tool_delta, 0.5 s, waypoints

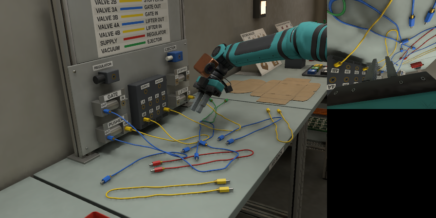R 97 372 1111, -54 76 -35, 55 1 -83, 23. Camera 472, -2 31 95, 100 7 0

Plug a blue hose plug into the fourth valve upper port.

R436618581451502443500
